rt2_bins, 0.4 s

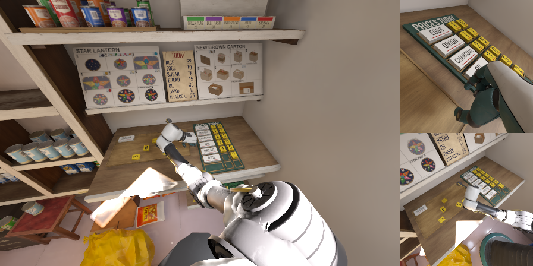R 526 -439 58, 18 -8 -98, -29 -96 2, 24, tips 15 19 124, 15 74 126, 6 44 74, -10 40 66, -22 40 59. Base. Head -45 40. Camera 53 -63 660, 54 -54 -65, -71 -71 0

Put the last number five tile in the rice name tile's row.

0 128 128 128 128 128 128 192 128 128 128 128 128 128 128 128 128 128 128 128 128 128 128 120 131 166 128 128
